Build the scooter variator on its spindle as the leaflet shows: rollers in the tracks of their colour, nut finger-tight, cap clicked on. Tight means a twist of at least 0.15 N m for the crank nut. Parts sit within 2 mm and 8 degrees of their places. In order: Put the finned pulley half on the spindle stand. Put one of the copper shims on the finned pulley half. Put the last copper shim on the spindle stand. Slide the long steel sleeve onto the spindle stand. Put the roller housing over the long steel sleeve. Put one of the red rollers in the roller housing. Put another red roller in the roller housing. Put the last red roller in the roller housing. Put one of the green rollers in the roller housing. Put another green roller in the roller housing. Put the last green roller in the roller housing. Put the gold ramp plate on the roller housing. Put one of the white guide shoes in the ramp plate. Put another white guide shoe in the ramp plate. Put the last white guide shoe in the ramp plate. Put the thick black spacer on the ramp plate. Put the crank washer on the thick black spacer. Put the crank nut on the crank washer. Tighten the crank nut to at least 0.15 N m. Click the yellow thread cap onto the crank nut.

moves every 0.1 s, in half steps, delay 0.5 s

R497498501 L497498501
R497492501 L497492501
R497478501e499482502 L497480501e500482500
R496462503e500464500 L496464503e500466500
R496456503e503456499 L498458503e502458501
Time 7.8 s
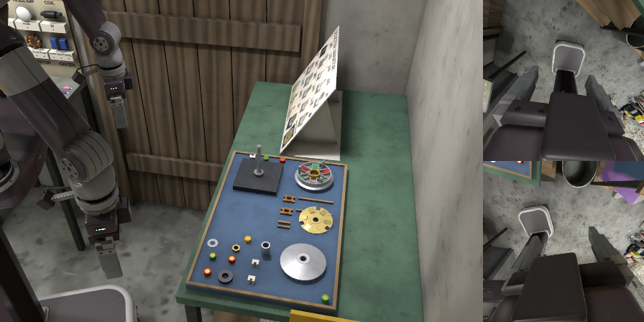C540 R437675393500600500521500402094e392572420 L412691525500600500519500402094e376574529

R496462503e503460499 L497462501e504460500
R499474502e503474499 L497474501e504472500
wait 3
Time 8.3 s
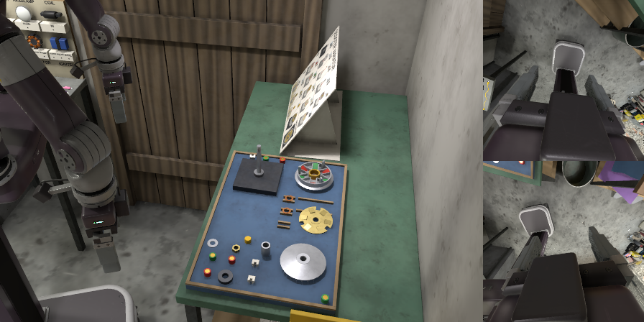C540 R437670393500600500521500402094e392569420 L412686525500600500519500402094e375570529

hold
hold
B505502495
B515506487
B526510477
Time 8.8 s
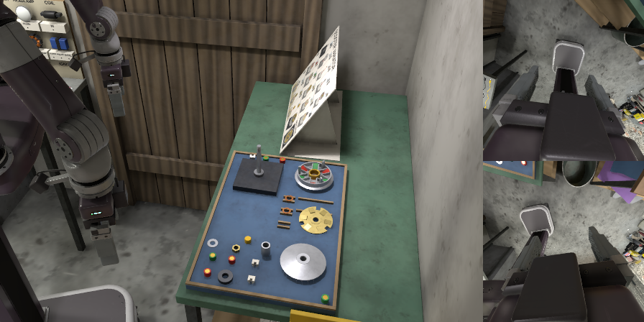C540 R437666393500600500521500402094e393563420 L412682525500600500519500402094e376565529

B536514467
B546517459
B553520453
B558521448
B560522446
B561522446
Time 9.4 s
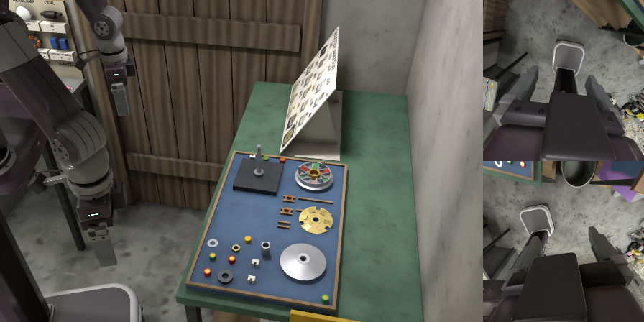C540 R437666392501600500517500402094e395563421 L418681525500600501516501401094e383565531

B559521447
B555520451
B548518456
B540515464
B530512473
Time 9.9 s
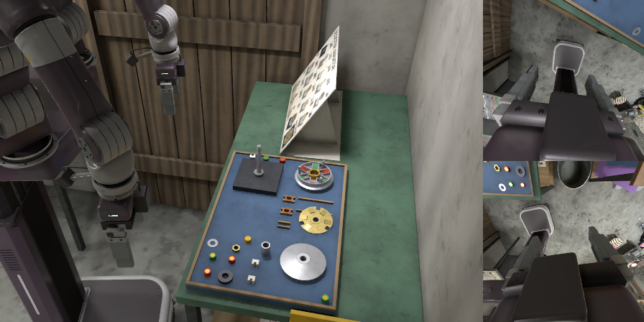C540 R448666391500600500499500400094e410563426 L452682525500600500498500400094e417565536

B519508483
hold
hold
hold
hold
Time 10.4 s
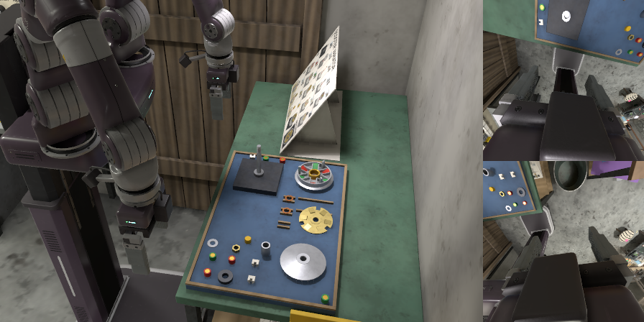C540 R457666388500600500482500402094e425563429 L484682519499600500481500402094e451565536

hold
hold
hold
hold
hold
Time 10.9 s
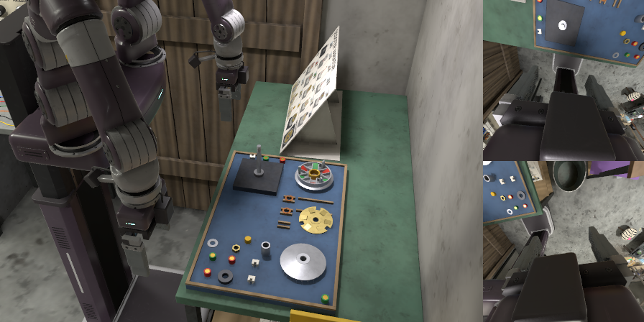C540 R457666387501600500479500402094e427563429 L488681517500600500478500403094e456565536

R511510509500490500460 L507512488500510500460
R530524517501478498460 L522528469501522498460
R554544526499464497460 L542546445499534497460
R571558533497452496500 L556560428500546496485
R582566539498444495500 L561568419500552496500
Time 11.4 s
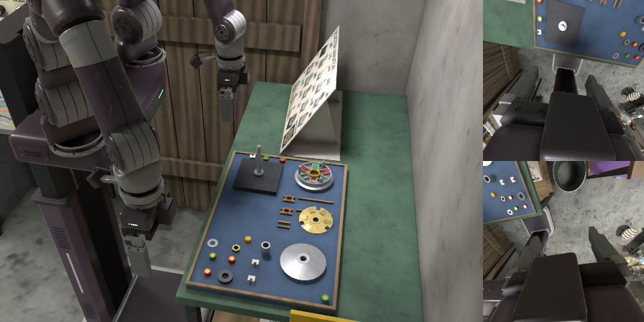C540 R458666387500600500479500402094e428563429 L489682517500600500478500403094e457565536

R583568540500442496500 L560570417498554495500
R581568540498442495463 L558570416498554495500
R580568542499442493500 L558568416499554493500
R582566541499442493500 L560568417501554494500
R584568542497442494500 L560570417501554494500
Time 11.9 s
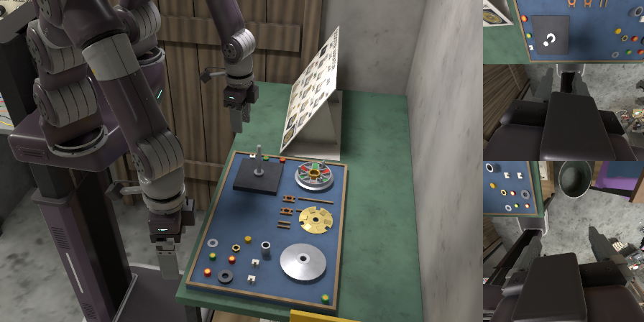C540 R470677392501600500510500400092e440570426 L498693504502600501450502413040e470578522

R584568542497442494500 L560570417501554494500
R584568542497440494500 L560570417501554494500
R582568541497442494500 L559568419501552494500
R582568541495442493500 L555564426501548494500
R582568541495442493500 L537554450499534493500
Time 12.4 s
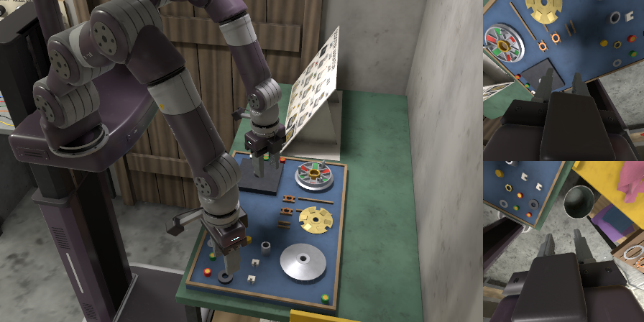C540 R491694401504600501556498417040e455581425 L513710483505600502418505444040e479596509

R582568541495442493500 L518544476498516495500
R579564539494444494500 L507524492497506496500
R570560535494448494500
R546550524497466494500
R521538512500486496500
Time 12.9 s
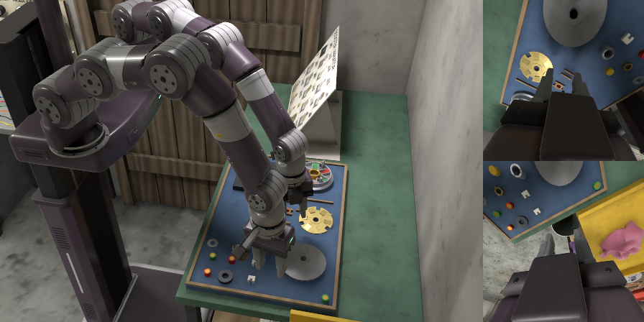C540 R516715413508600500593493463040e474605431 L530731459508600502401509492040e484634497

R507520504499496497500 L497496501
hold
hold
hold
hold
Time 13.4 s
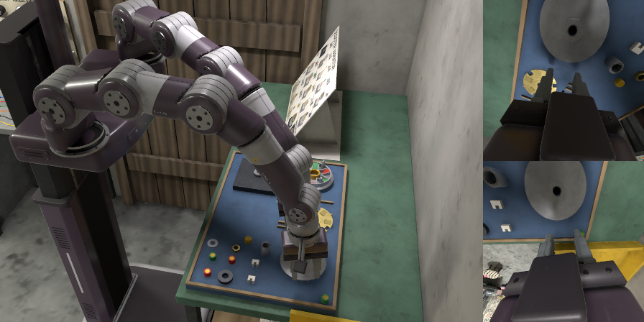C540 R534732421510599501599490504040e481626435 L531736457510599501401510496040e484639497

hold
R498494503 L497496505
hold
hold
hold
hold
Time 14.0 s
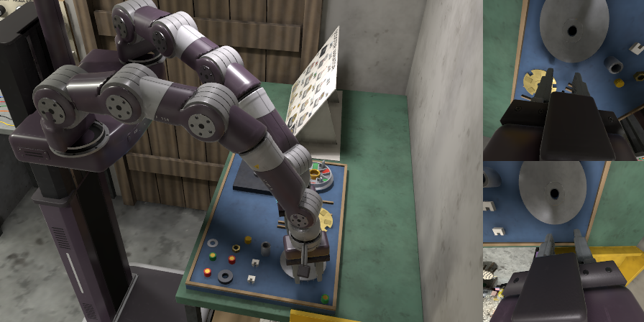C540 R534733421511599501599489505040e481627435 L531736457510599500401510496040e484639497

R498516503 L498514499
R500534504 L499532497
R501540503500498500500 L499536497
R501534503 L501530498
R497522505 L499522497
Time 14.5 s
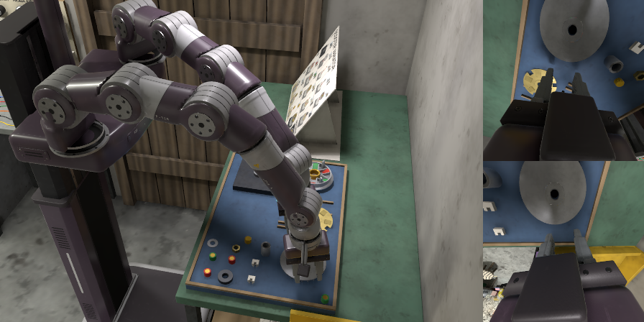C540 R534733421511599501599489505040e481626436 L531736458510599500401511496040e484638497

R497510510 L497510496
R498504512 L496502495
R498500512 L496498495
hold
R498498508
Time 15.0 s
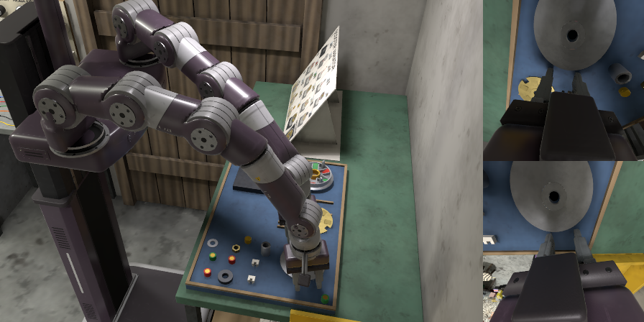C540 R535742421511599501599489506040e482635436 L532744456510599501401510496040e482652498

hold
hold
R498476508 L497476496
R498452508 L498450495
R498426508 L498422495498502499500
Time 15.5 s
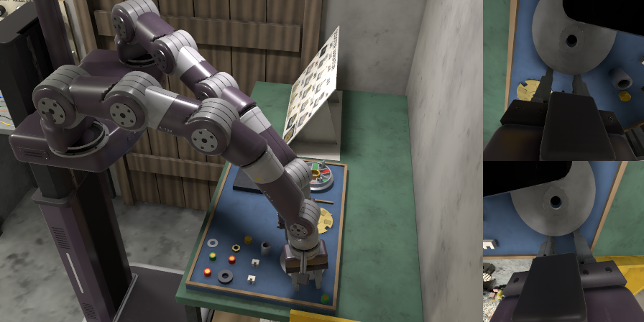C540 R535743422511599500599489506040e482636437 L532744455510599501401511495040e481657499

R495410509 L495406497
R496402511 L495398497
R494404515 L494400503
R491412532 L489406519
R485422551e492460514 L485418540e498392520
R476444576e489438540 L477442563e500436512
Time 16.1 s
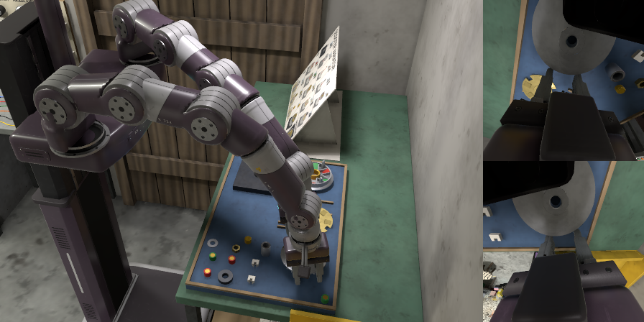C540 R535734422511599500599489506040e482627437 L532737455511599502401511496040e483644497

R468466594e502462526 L468466583e497414537
R465486604e497462555 L464482592e503444520
R466494607 L466490593
R466498607 L466496593
R467498605 L466496593
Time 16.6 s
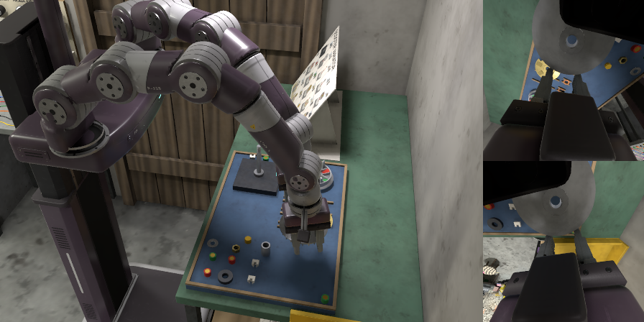C540 R533711427511599500599489506040e477607441 L530713460511599502401511496040e483615499

R467498605 L466496593
R467498605 L466496593
R467498605 L466496593497500501500
R467498605 L467498592495502502500
R467496605 L467498592495502502500
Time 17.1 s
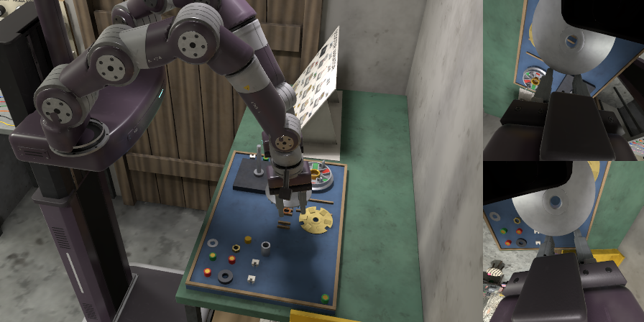C540 R525708452511599499599489506041e476596455 L522710485511599501401511496040e481597511

R468498603 L468498590
R469498593 L470498579497500501500
R474498579 L473498565
R481498563 L480500548
R486500545 L486502533501500498500
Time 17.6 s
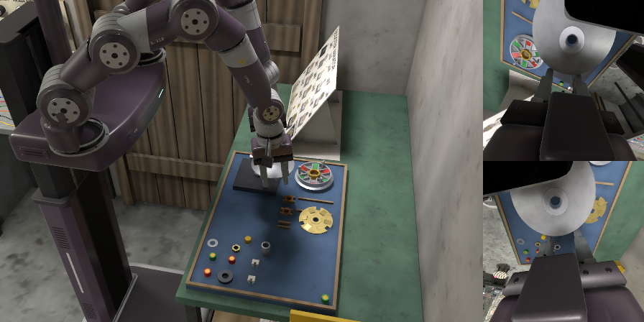C540 R516708478511599499599489506041e473593472 L514710511510600499401510496040e482589525

R492500527 L492500514
hold
hold
L498494492
hold
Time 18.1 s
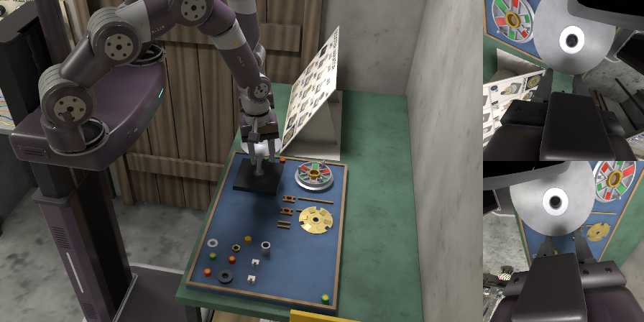C540 R509709500510599499599490506041e469593486 L507710532509600497400509496040e483586538

L498496492
R498502503504500497500 L498502492
R498508503 L498508492
R498512503e500506500 L498512492e516510493
R498516503e506516501 L498516492e519514490
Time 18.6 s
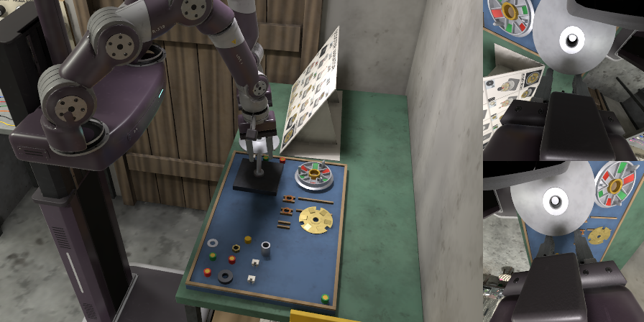C540 R509709502510599500599490506041e469594488 L506711535509600498400509496040e483586540

R498524503504500500500e509522500 L498524492e519520490
R500528504e511526501 L498528492e517526491
R500526504e510524503 L498526492e516526493
R500524504e510522503 L498524492e516524493
R499528506503498499500e512526502 L497528494e517528494
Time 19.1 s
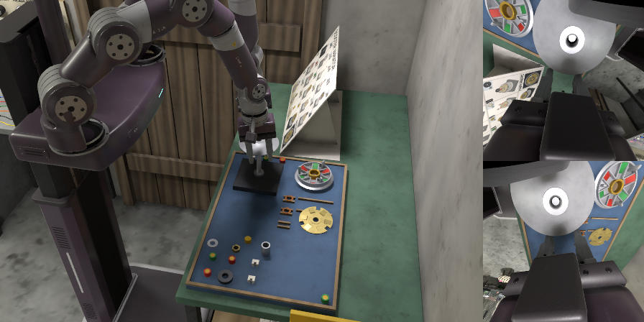C540 R508712502511599500599489506041e469595488 L506713535509600498400509496040e485587539

R499536506504498500500e514532503 L498536495e517536494
R499544506e517538503 L498544495e520544493
R499548506505500498500 L498548495e523550492
R499544506 L498544495
R499536506503500499500 L497536494
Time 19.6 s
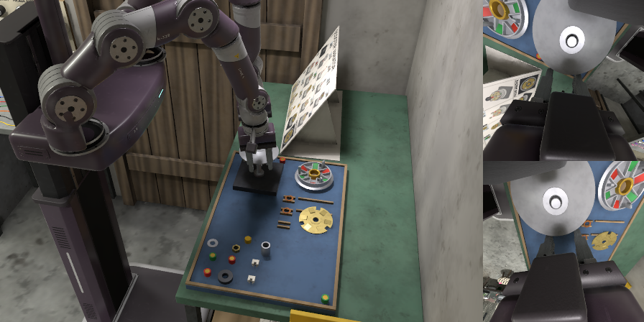C540 R508719502510599501599490505041e472601488 L506720534509600498401509496040e490594538

R499524506 L498524495
R499514506 L498514495
L498506495
R499500506
hold
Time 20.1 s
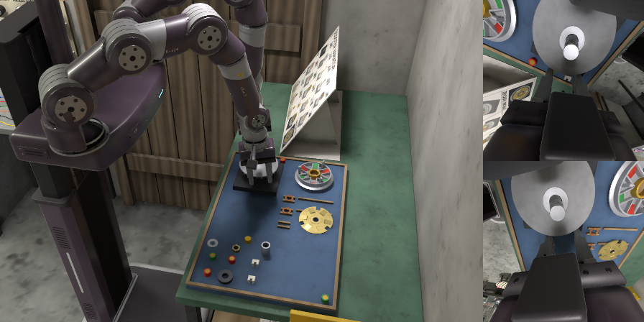C540 R509732502510599503599490506041e476612489 L506733534509600498400509496040e496606537

hold
R498500495 L497500505
R499498486 L497496514
R498480483500502500500 L497476514500498500500
R495460481500506500500 L498450512500488500500
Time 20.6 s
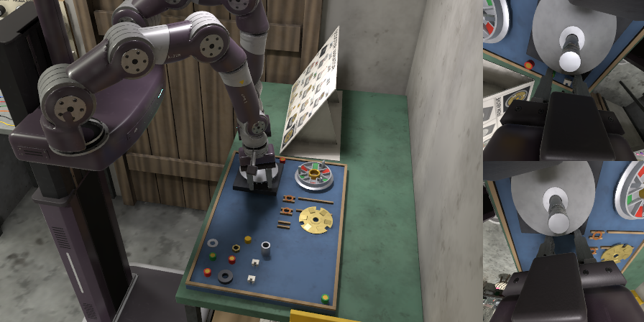C540 R509736502510599503599490506041e477615489 L506737534509600498401509496041e497610536

R481454453501524503500 L502418524499464506500
R470456419501540503500 L507396541497440510500
R464456400500548504500 L510388547499428511500
R463454394502550505500 L509392546499430511500
R464454393501552507500 L506414538500444509500
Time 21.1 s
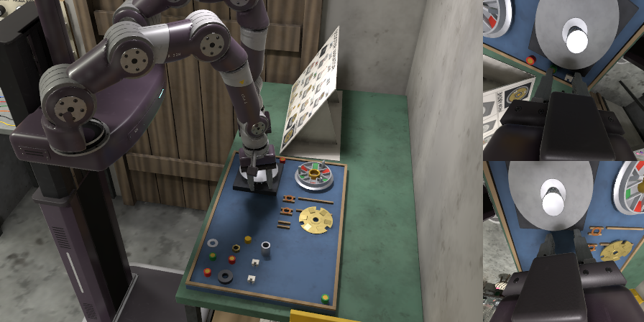C540 R509733500510599503599490505040e477614488 L506734537509600498401509494040e497608539

R464454393499552506500 L504442525501462507500
R462456392499552506500 L502470513502480505500
R461456393499552506500
R461454393499552506500
R464454393500552504500
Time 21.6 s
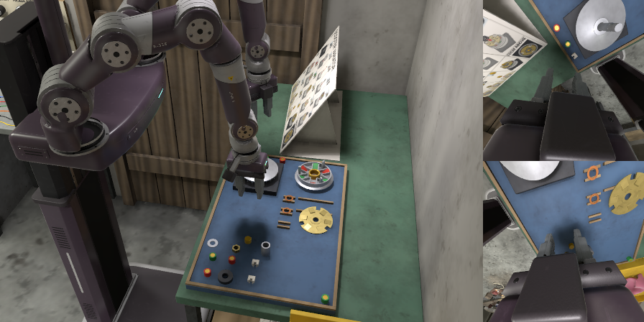C540 R501721477508600502594493466040e475600474 L509707548503600500418502443040e487585548

R464454395500550504500
R464458404502546505500
R472468427500536504500 L497498501
R482478451498524503500
R490488474499512502500
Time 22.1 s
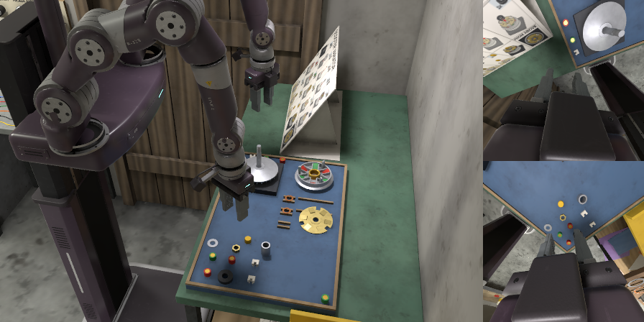C540 R490708446503600500564498423040e466585449 L510702550500600500426500433040e483580551

hold
hold
R499500502497500501500
hold
R497498501
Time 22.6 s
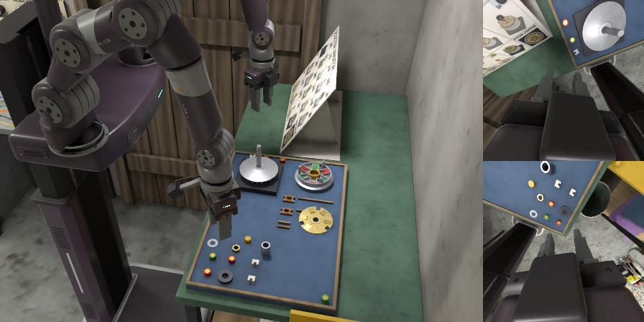C540 R484701429501600501540500408040e459580439 L510702550500600500426500433040e483580551

hold
hold
R498498499
R497500498 L498500499
hold
